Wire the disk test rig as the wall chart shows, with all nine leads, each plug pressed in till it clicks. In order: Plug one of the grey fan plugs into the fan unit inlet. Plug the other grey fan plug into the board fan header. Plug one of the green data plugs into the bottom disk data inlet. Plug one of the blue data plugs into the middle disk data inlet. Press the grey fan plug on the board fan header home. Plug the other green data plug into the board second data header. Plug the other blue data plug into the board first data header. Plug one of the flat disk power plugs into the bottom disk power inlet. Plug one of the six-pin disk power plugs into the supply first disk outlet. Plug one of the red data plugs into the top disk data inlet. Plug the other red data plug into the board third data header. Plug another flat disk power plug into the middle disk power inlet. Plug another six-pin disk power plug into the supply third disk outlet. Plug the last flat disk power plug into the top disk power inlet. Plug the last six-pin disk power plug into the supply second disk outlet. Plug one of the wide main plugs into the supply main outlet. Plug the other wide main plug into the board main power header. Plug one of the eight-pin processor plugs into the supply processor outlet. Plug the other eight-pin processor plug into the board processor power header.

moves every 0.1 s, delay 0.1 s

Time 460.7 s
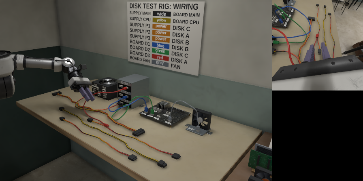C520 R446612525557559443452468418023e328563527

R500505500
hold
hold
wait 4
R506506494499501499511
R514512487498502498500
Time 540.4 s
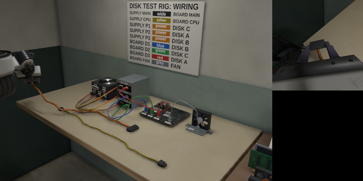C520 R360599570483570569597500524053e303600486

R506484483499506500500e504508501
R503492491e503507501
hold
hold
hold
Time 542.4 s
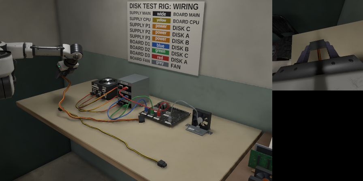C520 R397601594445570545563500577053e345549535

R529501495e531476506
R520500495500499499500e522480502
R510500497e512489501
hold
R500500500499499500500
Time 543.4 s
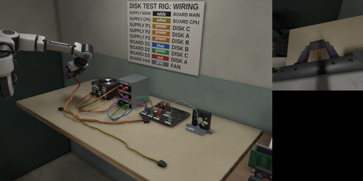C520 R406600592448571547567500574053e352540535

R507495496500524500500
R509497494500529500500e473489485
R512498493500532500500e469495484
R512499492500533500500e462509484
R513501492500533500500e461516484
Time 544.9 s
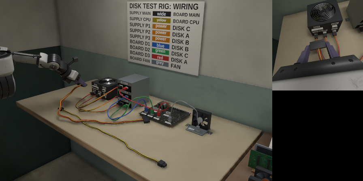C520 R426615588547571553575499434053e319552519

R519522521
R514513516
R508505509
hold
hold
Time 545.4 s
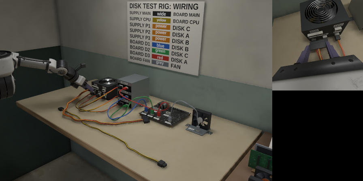C520 R432621595548571552574499432053e326556525

hold
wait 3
R502500504500501501500
R505500508
R507500510500501501500
R507500508
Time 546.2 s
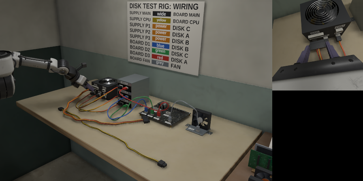C520 R434621597548571551573500432053e328556527

R506499506
R506500506
R507501508
R508502510
R511503513
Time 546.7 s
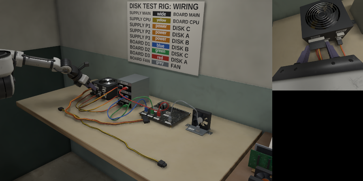C520 R436621599548572551573500432053e331555529

R512505514
R511505513
R508504510
R504502506
R500501501
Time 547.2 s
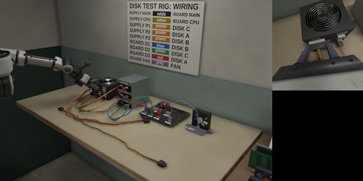C520 R437621600547573550573500432053e333555530

R499500500
hold
hold
R500500500501500500510
R500500500501500500509
hold
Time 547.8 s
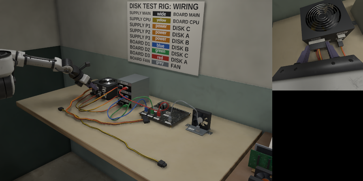C520 R437621600548571551573500432053e331556529

hold
R500500500500500500500
hold
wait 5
R496490495
R493480488500498500500
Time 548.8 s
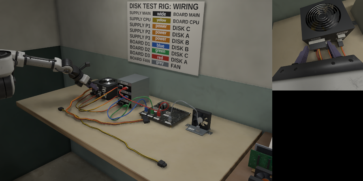C520 R437621600548571551573500432062e331555529

R497469478499494501500e494476492
R507466470498490501500e504473497
R522468461497488502500
R533474454497486502500
R541480450497486501500
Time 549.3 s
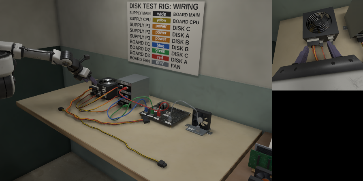C520 R440606586539574555582500442062e334544528

R543485450497487501500
R544489450497487501500e555484519
R545490450497488501500e563483516
R546492449498488501500
R545493450497488501500
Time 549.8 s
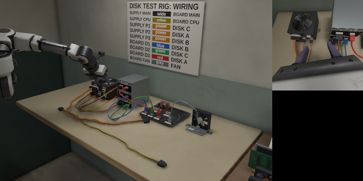C520 R461600561525577559593500462062e362537537

R545493450497488501500e571508510
R545494450497488501500e574513505
R546495449497487501500
R546495450497487500500e575496487
R546495449497487500500e573494480
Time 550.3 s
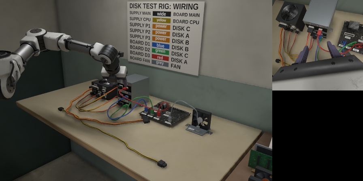C520 R484596536510580559599500483062e399539537

R545495450497487500500e570497475
R545496449497487500500e569503470
R545498449497487500500e565507466
R546500449497487499500e562503459
R544503452497487499500e556503456
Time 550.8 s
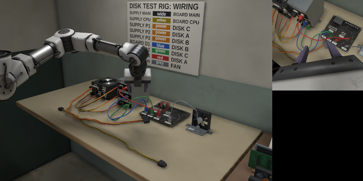C520 R506595510496583556600500506062e433540521

R534513463497487499500e542500461
R522524476497489499500e528506473
R510526490e514508488
R503523497
R500513500
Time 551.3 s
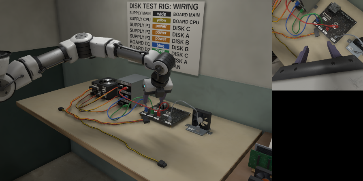C520 R518603497488585552597500523062e446542509

R500506500
hold
hold
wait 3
R498507505500500500476
R496514510
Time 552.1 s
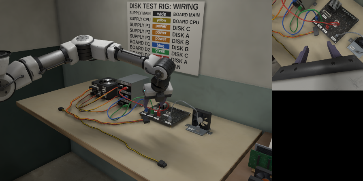C520 R518606496488585552597500523062e446544509

R495522516
R495525517
R494527518
R493527518e493510510
R494527519e495509508
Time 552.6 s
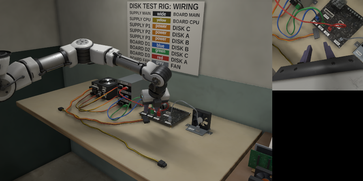C520 R516617504488585552597500523038e443550515

R494526518
R494527517
R494526518
R495522516
R497518512
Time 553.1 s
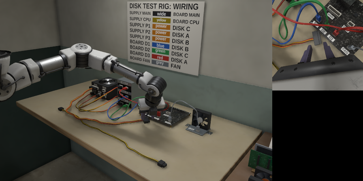C520 R513630513488585552597500523038e440555519

R498512508
R498508505
hold
hold
hold
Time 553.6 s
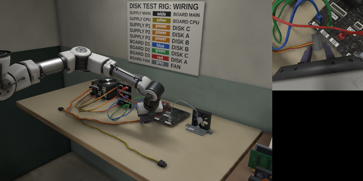C520 R512634516488585551597500523038e439557520

hold
R500502501500500500461
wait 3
R501502501500500500500
hold
hold
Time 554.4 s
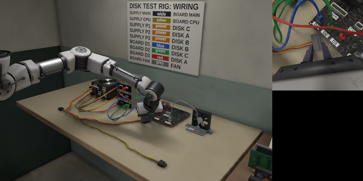C520 R512635516488585551597500523027e439558520

hold
R501497494497504499500
R501493486494509499500
R502493476489515499500e489491508
R502497469486520499500
R503500461485525500500
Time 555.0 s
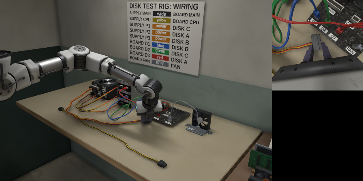C520 R512633510496590543600501509027e435555522

R502498457485529501500
R500492454489532501500
R497486454494533501500e496492502
R495477456502532499500e499481498
R493470459507531496500e499474496
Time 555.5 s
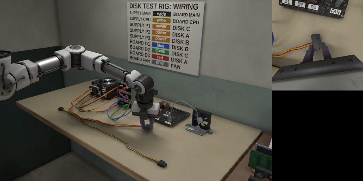C520 R512629488512596525591500458027e432553524

R491466462511530492500
R490469466512528490500
R490487472511525489500
R492510479509521490500
R496532488505513494500
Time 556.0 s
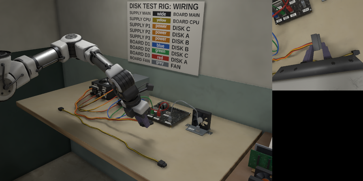C520 R507617471539587529561500420027e430544524

R499542495502506498500e507521501
R500539500e507521500
R500528500e505515500
R500514500e503507499
hold
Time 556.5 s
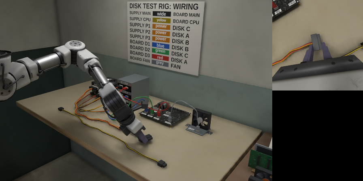C520 R506634469545585528554500416027e433552524

hold
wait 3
R500500500500500500515
hold
hold
hold
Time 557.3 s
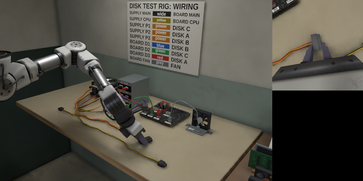C520 R506634469545585528554500416031e433552524

hold
hold
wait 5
R500488500500500500510
R500474500500499500500
R500457500500497500500
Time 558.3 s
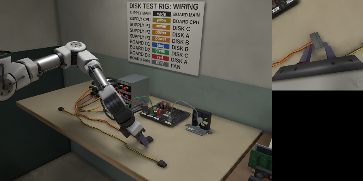C520 R507631469545585528554500416042e432550524

R500450500500492500500
R499448501501482499500e505471488
R498454501501473498500e514474480
R497466503502467498500e519480477
R495478505502465499500
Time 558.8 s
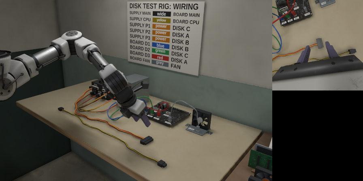C520 R506608470537584540575499434052e435537518

R494486508503464499500
R493489509503464499500
R492492510503464500500e516499483
R491494510503464500500e514498484
R490495511503464500500e511490482
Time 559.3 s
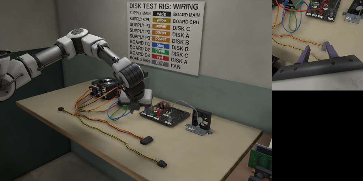C520 R503601474506581558599500490052e444536509

R490495511503464500500e509492485
R490495512503465501500e507496489
R490496511502465502500e506494489
R490497512502464502500e504495492
R490497512502464501500e503499496
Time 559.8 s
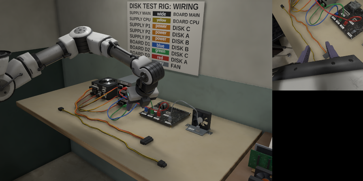C520 R498599480469578554587500549052e447533503

R489498512502464502500e501501499
R490498512502465502500e499497499
R490497512502465503500e497495500
R490498512501464503500e496496503
R489499512500464503500e495499507
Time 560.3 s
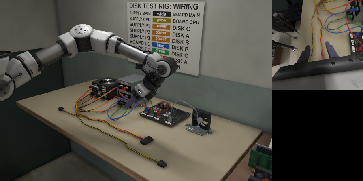C520 R493598485439574528542500591052e446532503

R490499512500464503500e491501512
R490498512500465503500
R490498512500465503500
R489499512499465503500
R490499512499464503500e474511530
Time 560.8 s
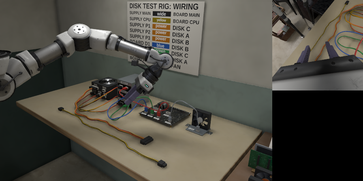C520 R488597491431571487482500598052e440534511

R490499512498464503500e469513533
R490499511498464502500e464514535
R490499511498464502500e459512534
R490500511498464502500e453518535
R490500511497464502500e448522534
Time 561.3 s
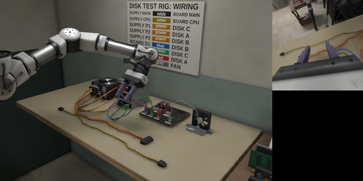C520 R483597497449567447428500569052e421540528

R491500511497464502500e444522530
R491499511497464501500e440526527
R491500510497464501500e437532523
R491500510496464500500e434538518
R492501510496464500500e435533511
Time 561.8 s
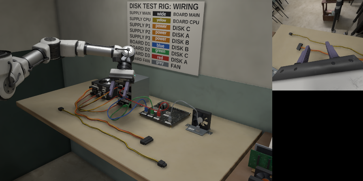C520 R478597502489564424401500514052e391554541

R493502509497464499500e436529505
R494502508497465499500
R496505505497465499500e441516495
R500508502497465499500e448508492
R511519491497468498500
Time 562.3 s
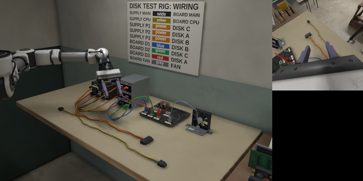C520 R476598506537560429411500454052e361564541

R522529481498474498500e487497497
R528534474499484499500
R528532474500492500500
R522526479
R515518485
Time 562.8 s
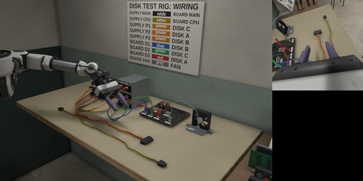C520 R486612496559557443430500428052e364564542

R508509492
hold
hold
R500500501
hold
hold
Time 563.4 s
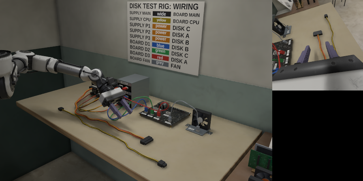C520 R489615493558558443430500428052e367565542

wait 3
R507505493500500499511
R514511486
R522518477e531500503
R527521474e539499502
R529522472500501500500e543500501
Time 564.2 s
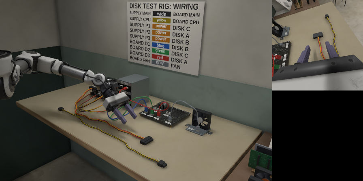C520 R497621485559557443430500428052e378565543

R528522472
R525521476
R521519479
R517516485
R512514488
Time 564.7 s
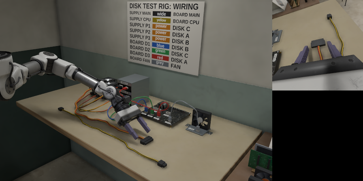C520 R508631473558557442430500429063e396567541

R508510492
R505507495
hold
hold
hold
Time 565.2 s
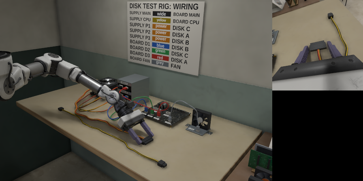C520 R510634471558557442429500429063e399568541

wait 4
R502503499501500499460
R502503499501500499460
R501503499500499499460
hold
R502503500501499500460
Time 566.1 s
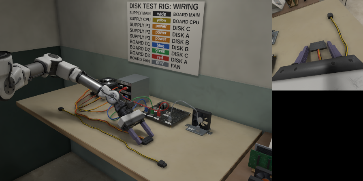C520 R510634471558557441429499429054e398569541

R502503500501500500490
R502503500501500500490
R501503500501500500490
hold
hold
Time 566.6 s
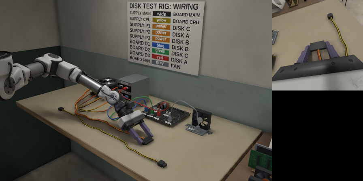C520 R511634471558557442429500429053e399569540

hold
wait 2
R500489500
R499474500501501500500
R495457498503504502500
R490449497505508505500e499463498
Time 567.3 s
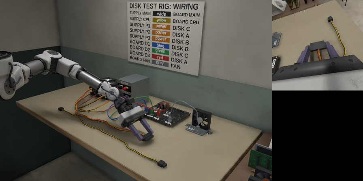C520 R510625471557559442428500430053e398562541

R486443499509512509500e502454495
R484442502512516511500e504453492
R483445510516519512500
R485450518519521511500
R489458527521523511500e519475488
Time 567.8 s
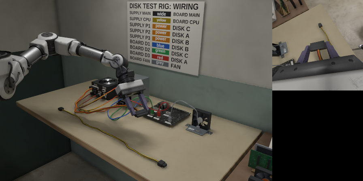C520 R503598474530579446412501452053e400540537

R492466535522524510500e524489490
R495474543523524509500e526494490
R498480547524524507500e524489488
R501485550525524505500e522493489
R504489552526524503500e518491489
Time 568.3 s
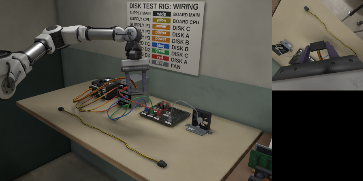C520 R501585495503597475400501491053e411535531

R507494554526523500500
R511497555526523498500
R515502554526523496500e506504499
R521506553525523495500
R528512552524523493500
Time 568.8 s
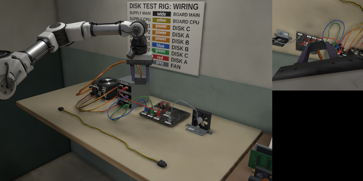C520 R507584521506599515405501531053e415534529

R533517551522523492500
R536523546521522490500e500514505
R536530542519521489500e499516506
R528544531516517490500e496524509
R518556519512513492500e496530510
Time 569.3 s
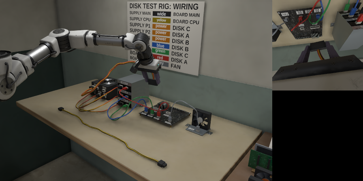C520 R524597542532586540421500562053e416541532

R509559508507508495500e498529508
R503553503e500525505
R500541500
R500529499500501500500
R500515500
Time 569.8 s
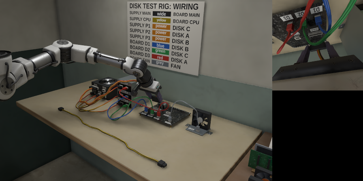C520 R527620543539582542426500567053e416553534

hold
hold
hold
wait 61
R501505500500501501500
R502510499500501502500
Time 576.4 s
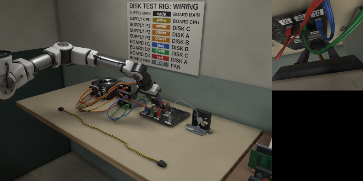C520 R526621543539582542426501567053e416555534

R501512499
R500510500
R500509500
R500509500
R501511500e502502499
